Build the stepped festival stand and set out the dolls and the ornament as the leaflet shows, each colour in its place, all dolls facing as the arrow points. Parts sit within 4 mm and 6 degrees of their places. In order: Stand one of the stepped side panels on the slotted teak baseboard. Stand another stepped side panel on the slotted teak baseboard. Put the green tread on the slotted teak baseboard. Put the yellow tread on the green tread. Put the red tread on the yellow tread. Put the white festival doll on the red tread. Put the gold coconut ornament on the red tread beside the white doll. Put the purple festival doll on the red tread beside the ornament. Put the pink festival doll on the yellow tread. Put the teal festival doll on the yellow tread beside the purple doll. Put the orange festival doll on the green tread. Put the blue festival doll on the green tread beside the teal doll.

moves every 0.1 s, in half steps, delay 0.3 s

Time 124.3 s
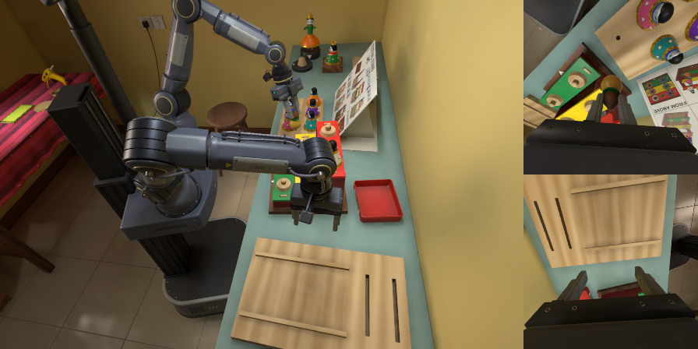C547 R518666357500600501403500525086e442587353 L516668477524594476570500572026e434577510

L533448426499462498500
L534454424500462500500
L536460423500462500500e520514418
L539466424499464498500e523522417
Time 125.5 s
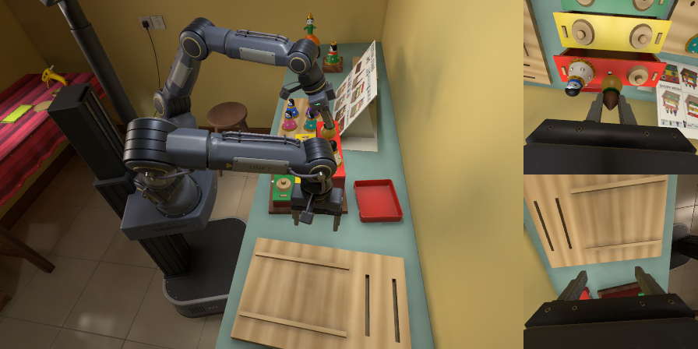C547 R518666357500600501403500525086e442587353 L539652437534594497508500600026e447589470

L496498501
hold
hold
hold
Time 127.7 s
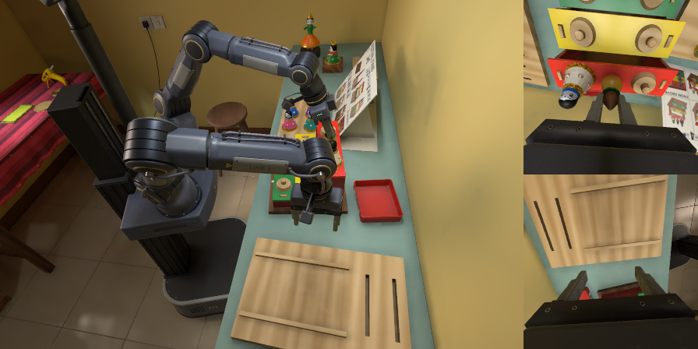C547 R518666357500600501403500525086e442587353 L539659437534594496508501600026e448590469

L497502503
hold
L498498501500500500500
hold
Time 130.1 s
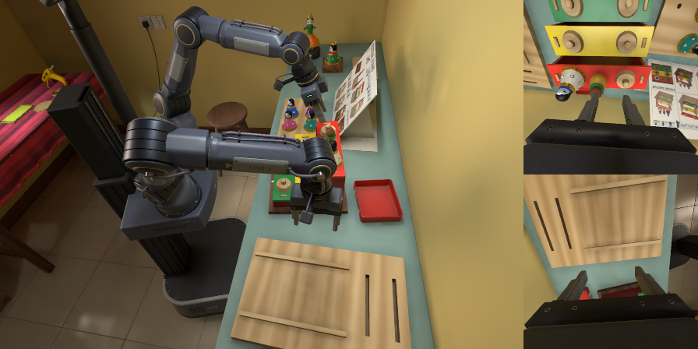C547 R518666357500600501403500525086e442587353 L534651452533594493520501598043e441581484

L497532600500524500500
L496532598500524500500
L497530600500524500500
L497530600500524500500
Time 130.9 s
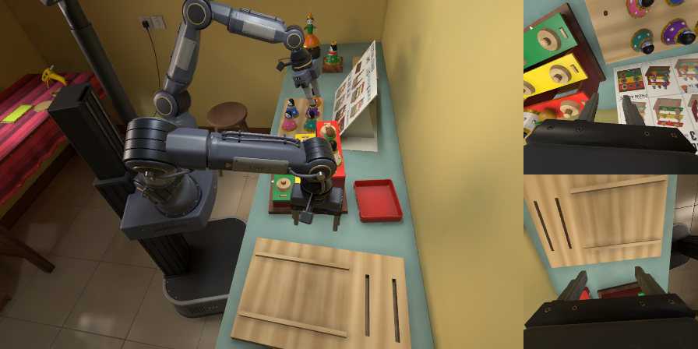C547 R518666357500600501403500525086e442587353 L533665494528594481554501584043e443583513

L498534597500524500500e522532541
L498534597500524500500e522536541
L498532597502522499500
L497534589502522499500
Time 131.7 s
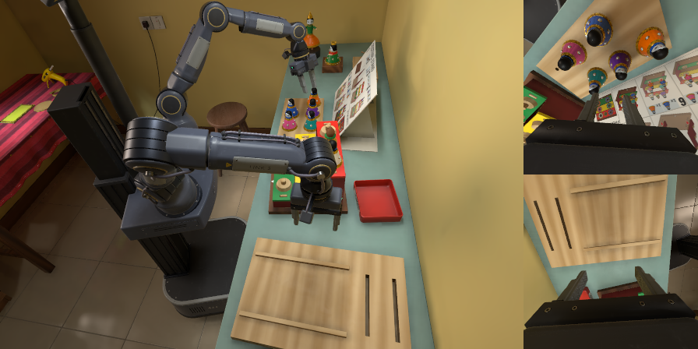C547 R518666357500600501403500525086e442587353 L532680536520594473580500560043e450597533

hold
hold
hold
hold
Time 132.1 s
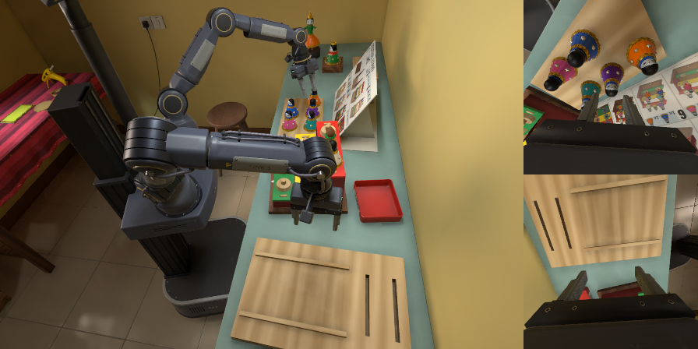C547 R518666357500600501403500525086e442587353 L533687540520594471582500557043e452601535

L499500498
L499498498
L499498498
hold
hold
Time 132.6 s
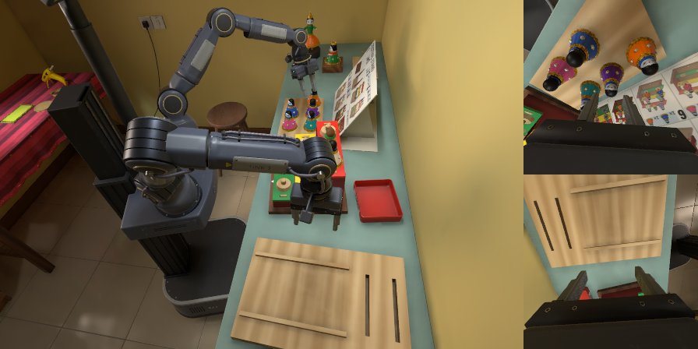C547 R518666357500600501403500525086e442587353 L533687540520594472582500557043e452601535

L501510496
L502524493500500500493
L505536490
L507540489
L505536490
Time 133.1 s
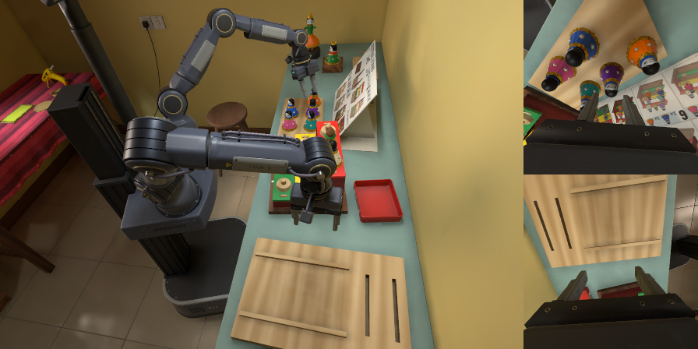C547 R518666357500600501403500525086e442587353 L534689539520594472582500557043e453602535

L502526493
L499510498
hold
L498500501
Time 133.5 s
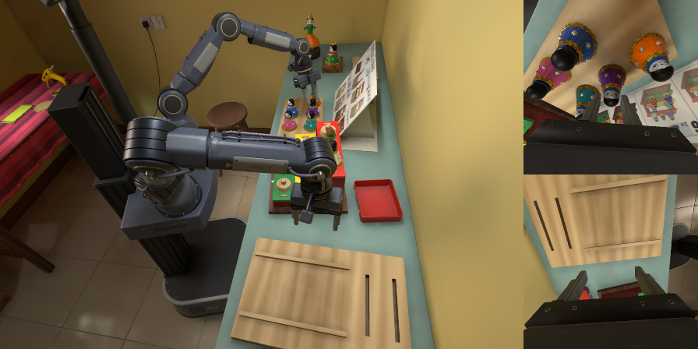C547 R518666357500600501403500525086e442587353 L535697537520594472582500557036e456605535

L498500501500500500480
hold
hold
hold
hold
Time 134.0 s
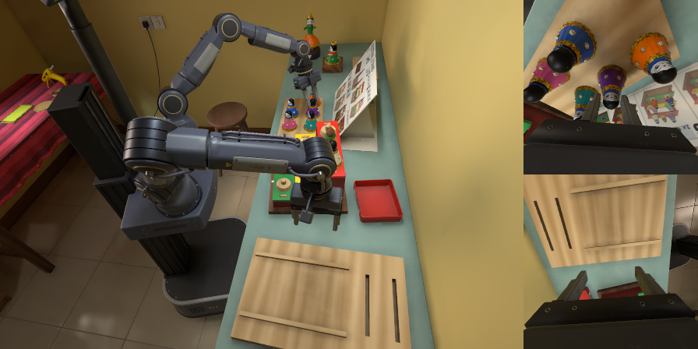C547 R518666357500600501403500525086e442587353 L536698537520594472582500557029e457606535

hold
hold
hold
hold
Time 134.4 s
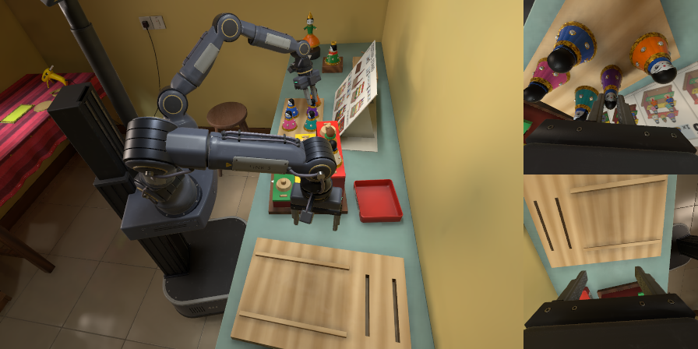C547 R518666357500600501403500525086e442587353 L535697537520594472582500557021e457606535

L499474498
L503446495500498500497
L511418482500488500500
L518408465500480500500
L521408447500476500500
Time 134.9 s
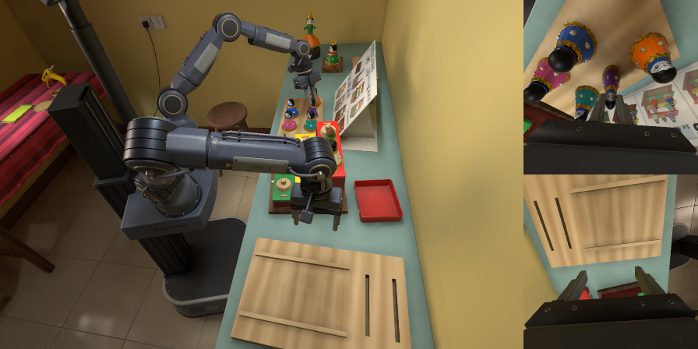C547 R518666357500600501403500525086e442587353 L536694536520594472582500557018e455603534

L516418432500472500500
L509428417500470500500
L502438409500472500500
L500446401500472500500
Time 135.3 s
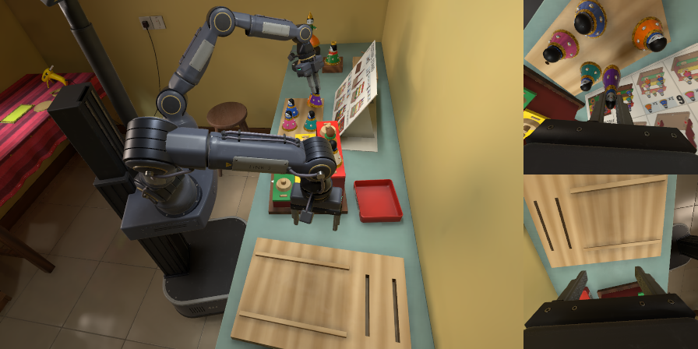C547 R518666357500600500403500525086e442587353 L540675528524594475572500569018e452595526

L498452402500472500500
L495454401500472500500
L495454401500472500500e489478432
L496454403500472500500
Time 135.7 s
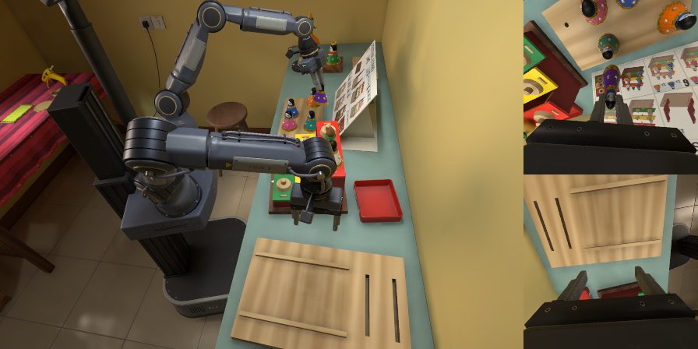C547 R518666357500600501403500525086e442587353 L541662507529594481555500583017e447586513

L495454401498472501500
L494456399498470501500
L496458396500470500500
L496466403500474500500
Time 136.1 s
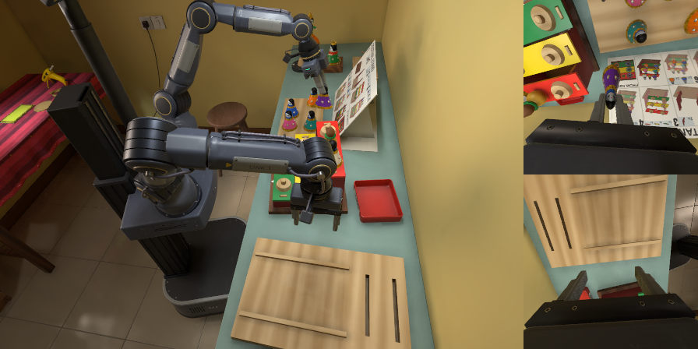C547 R518666357500600501403500525086e442587353 L541651483532594488534500594017e445582499

L496474409500476500500
L497496432500480500500
L498518456500488500500
L498534480500494500500
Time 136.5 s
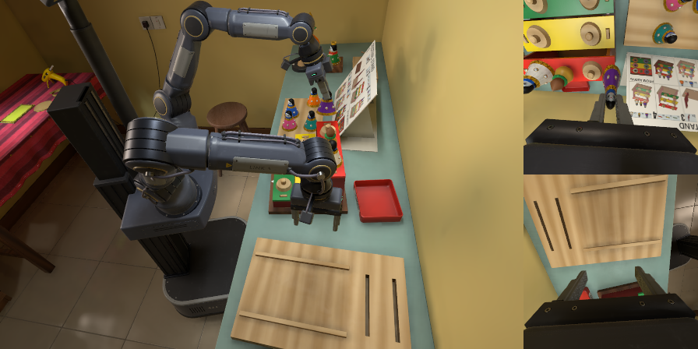C547 R518666357500600501403500525086e442587353 L540644463534594495516500599017e445583485

L499538496
L499524503
L497506503
hold
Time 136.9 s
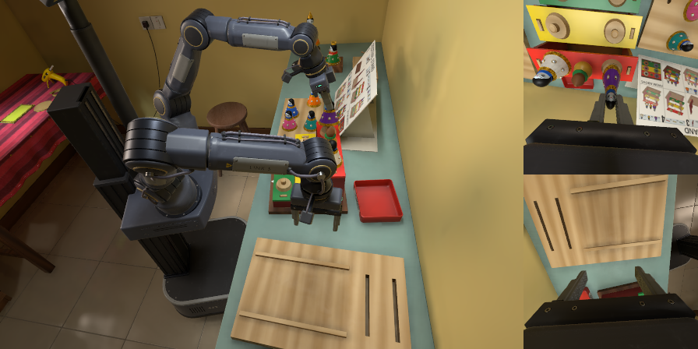C547 R518666357500600501403500525086e442587353 L540649455534594498508499600017e446585480

L496498501
hold
hold
hold
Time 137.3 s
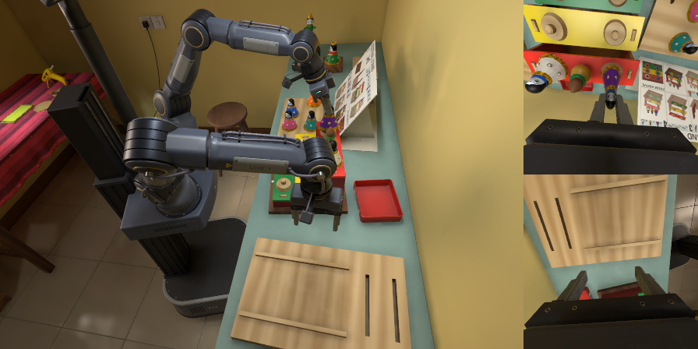C547 R518666357500600501403500525086e442587353 L540651455534594498508500600017e446585480

L497498503
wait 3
L499504503
L499510503
L497510503500498500500
L497506503500498500507
L496504501
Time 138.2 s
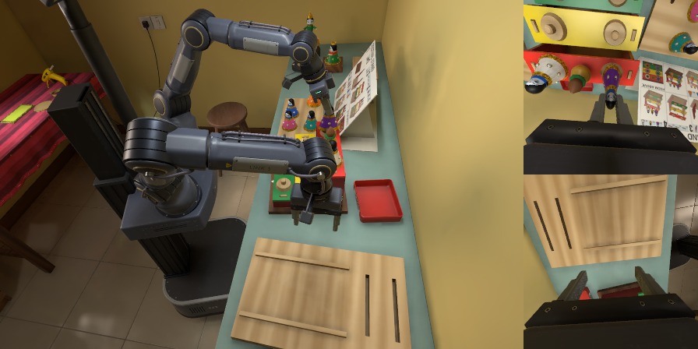C547 R518666357500600501403500525086e442587353 L540652455534594498508500600017e446585480

hold
hold
L499498503
hold
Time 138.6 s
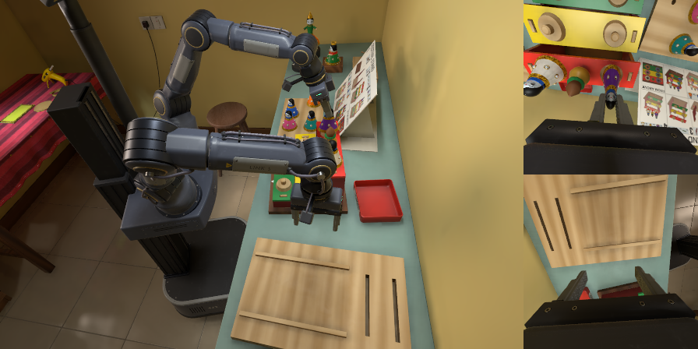C547 R518666357500600501403500525086e442587353 L540654455534594498507499600017e446585479

hold
hold
hold
L496506501
L496512501
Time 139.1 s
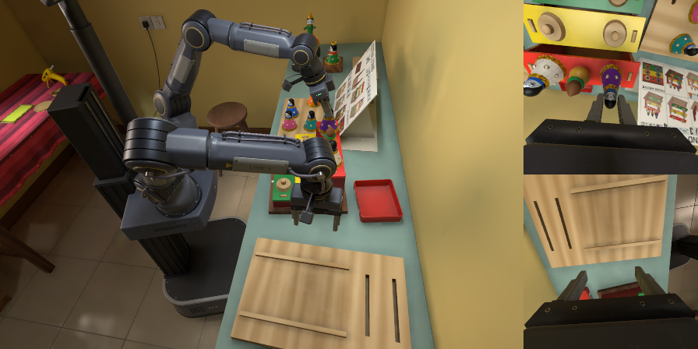C547 R518666357500600501403500525086e442587353 L540654455534594498507499600024e446585479

L499512503500500500497
L499510503500500500517
hold
hold
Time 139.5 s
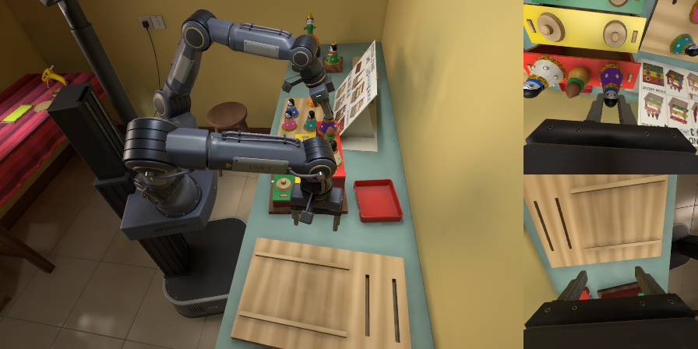C547 R518666357500600501403500525086e442587353 L540655455534594498507499600026e447586479

hold
hold
hold
hold
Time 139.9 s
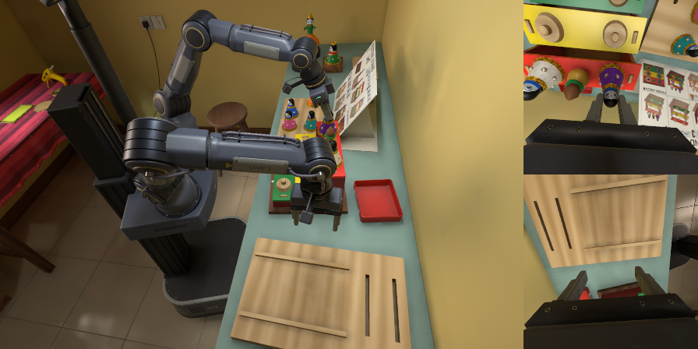C547 R518666357500600501403500525086e442587353 L540656455534594498507499600030e447586479

hold
L490478501
L482458504
L475448508
L471454516500496500500
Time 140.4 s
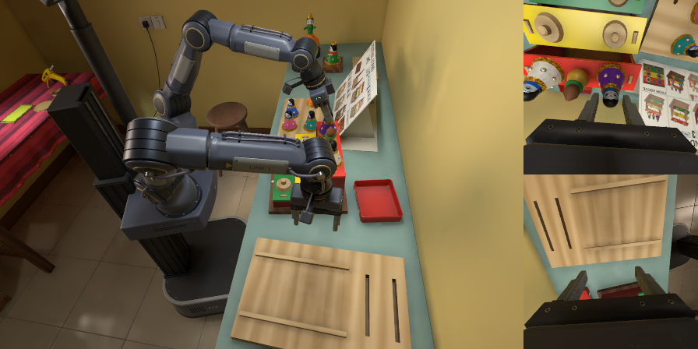C547 R518666357500600501403500525086e442587353 L540656455533594498507499600043e446585479

L469480533500488500500
L466508551500482500500
L461530567500476500500e467478515
L456542579500472500500e465480516
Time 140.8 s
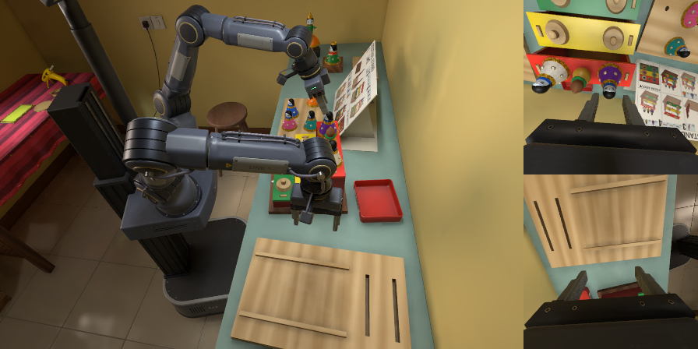C547 R518666357500600501403500525086e442587353 L535647457534594499505499600043e440581482

L454546584500472500500e470482518
L454548586500470500500
L456548584500470500500
L456550584500470500500
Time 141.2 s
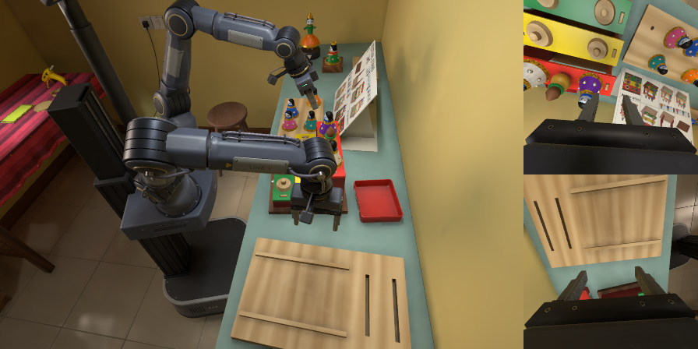C547 R518666357500600501403500525086e442587353 L527654472534594505486499599043e432576486

L454550586500470500500
L453550589500468500500
L454550586500470500500
L456552584500470500500
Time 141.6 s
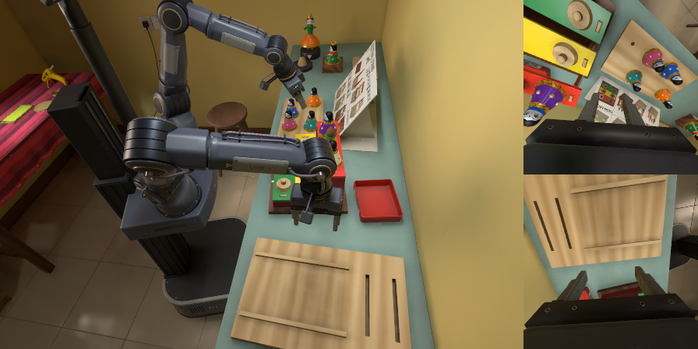C547 R518666357500600501403500525086e442587353 L516666492532594513462500592043e428574490

L460552578500472500500
L467550567500478500500
L481550552500484500500
L497544530
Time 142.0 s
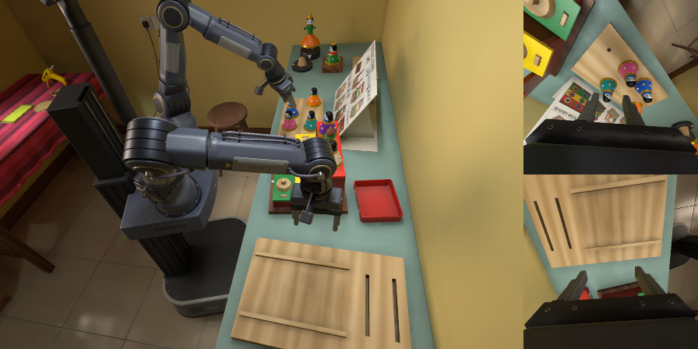C547 R518666357500600501403500525086e442587353 L507678510528594520442500582043e429574492

L502526512500498500500
hold
hold
L498498501
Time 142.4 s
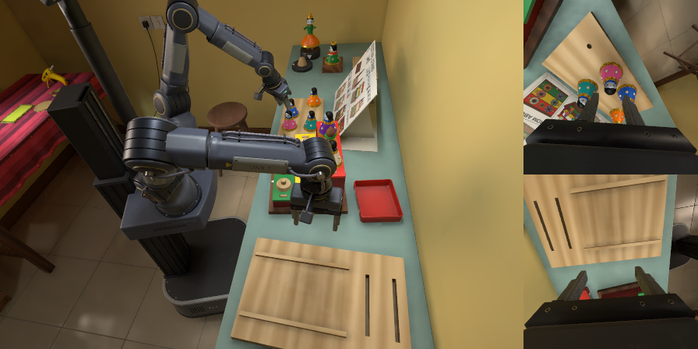C547 R518666357500600501403500525086e442587353 L505687518526594521436500577043e435577493

hold
hold
hold
L500498500
hold
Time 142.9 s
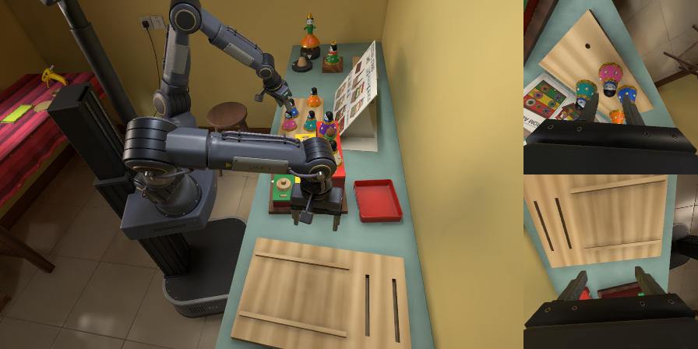C547 R518666357500600501403500525086e442587353 L505687518526594522436500577043e435577493

hold
hold
L501512504
L504524507500500500494
L507536508
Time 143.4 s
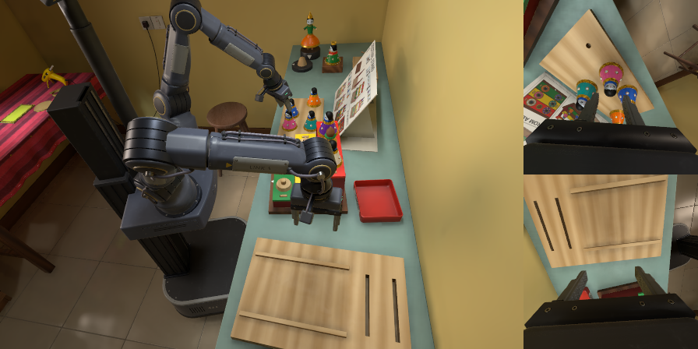C547 R518666357500600501403500525086e442587353 L506687517526594522436500577043e435577493

L509540508
L507534508
L504524507
L502512506
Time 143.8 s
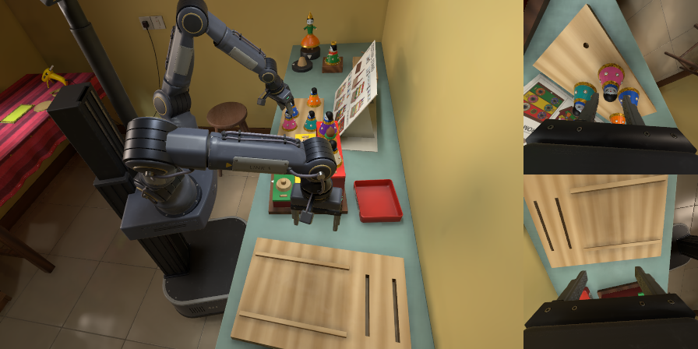C547 R518666357500600501403500525086e442587353 L507694519526594522436500577043e442580492

hold
hold
L497498499500500500479
hold
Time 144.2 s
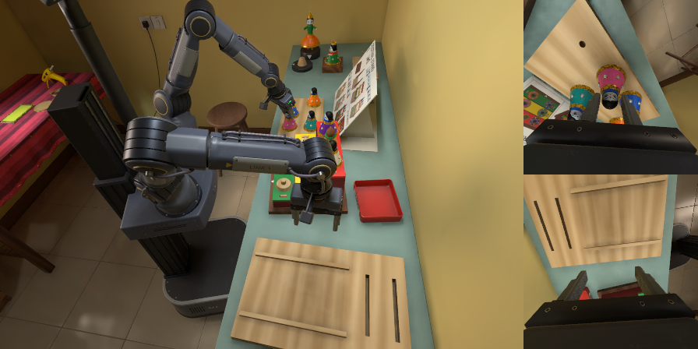C547 R518666357500600501403500525086e442587353 L508698520526594522436500577037e445582493

L498500501
hold
hold
hold
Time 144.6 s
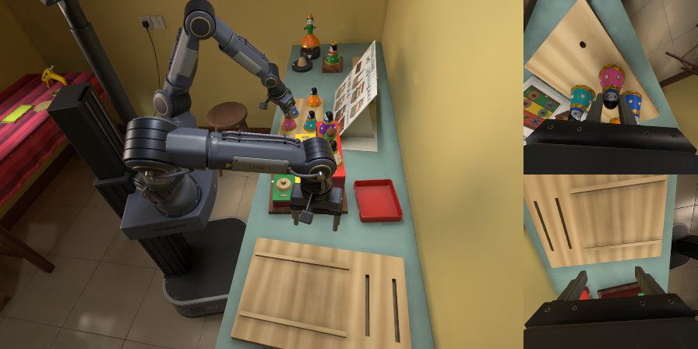C547 R518666357500600501403500525086e442587353 L508698520526594522436500577024e445582493

hold
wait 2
L499478498
L498454492502502499500
L492440469501508497500
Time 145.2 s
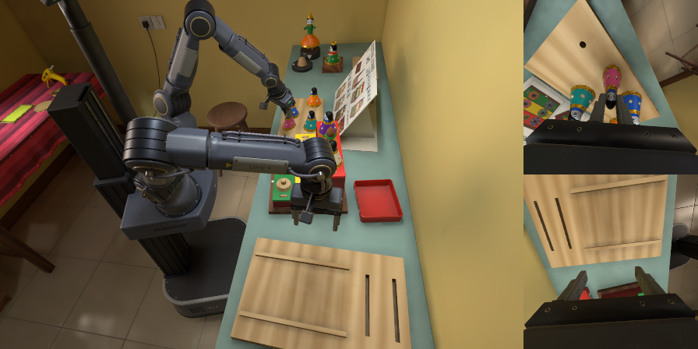C547 R518666357500600501403500525086e442587353 L508698520526594522436500577018e445582493

L487438441500514500500
L485440423500518500500
L486444412500522500500
L484444406500522500500
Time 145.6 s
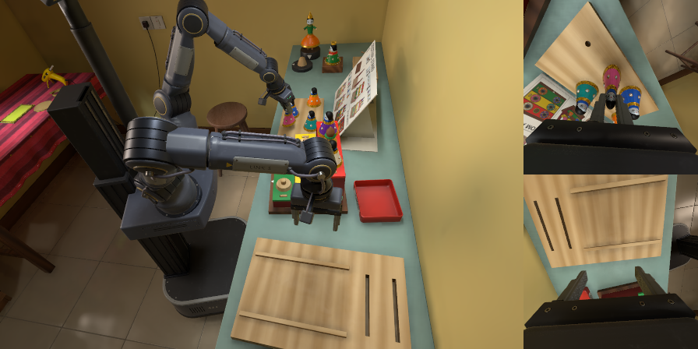C547 R518666357500600501403500525086e442587353 L508688514528594521440500580018e435577491

L485446408500522500500
L486450406498522501500
L490454404498522501500
L495458401500522500500
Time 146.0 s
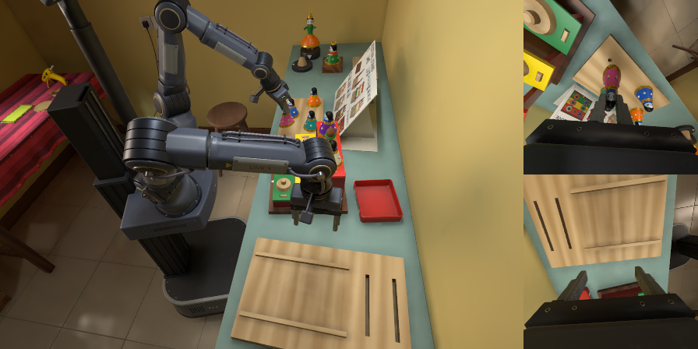C547 R518666357500600501403500525086e442587353 L505675495531594517453500588018e423572488

L500462397500524500500
L505470393500524500500
L510476394500522500500
L512484395500522500500
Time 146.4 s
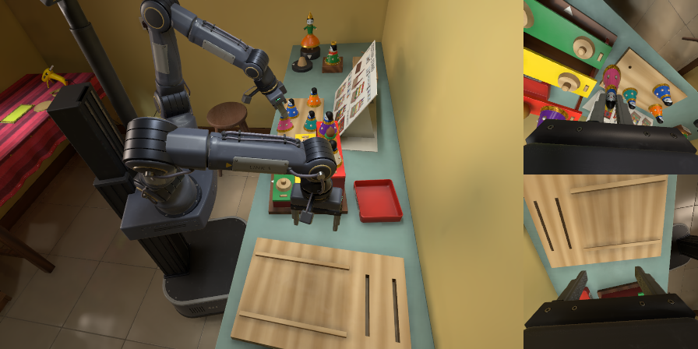C547 R518666357500600501403500525086e442587353 L504666473533594511469500595018e419571484

L515486392498524501500
L520486393498524501500
L526484399500522500500e530526450
L534484405499520498500e536532448
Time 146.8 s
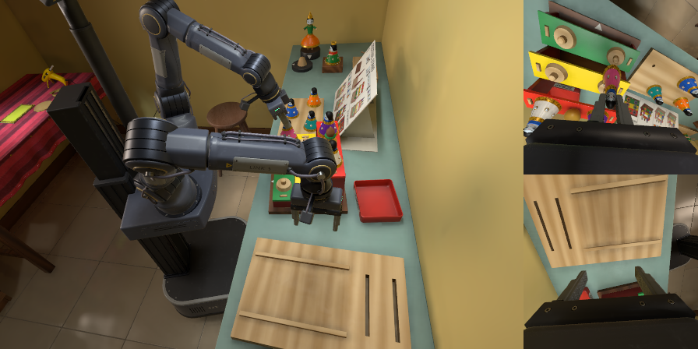C547 R518666357500600501403500525086e442587353 L507661450534594506485499599018e423574476

L540486416497518499500e541536457
L535502438498514501500
L524520463500510500500
L510532484
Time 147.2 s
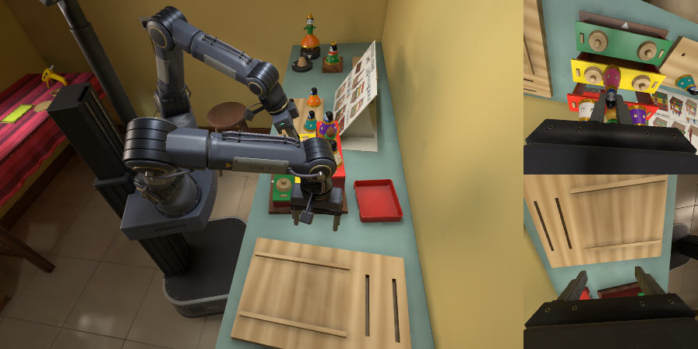C547 R518666357500600501403500525086e442587353 L514658428534594500501499600018e430581466

L501534497
L499522503
hold
L498498501497500499500
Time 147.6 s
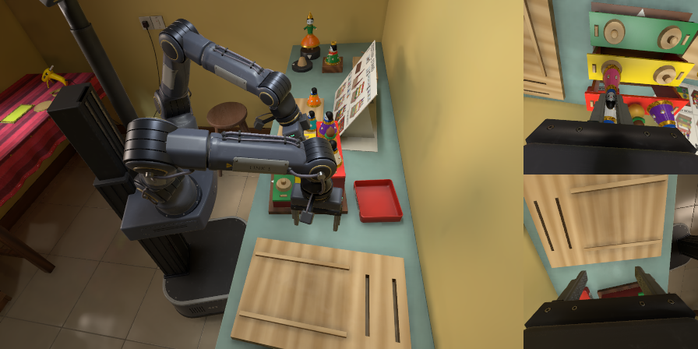C547 R518666357500600501403500525086e442587353 L518663420534594498507499600018e435585462

hold
hold
hold
hold
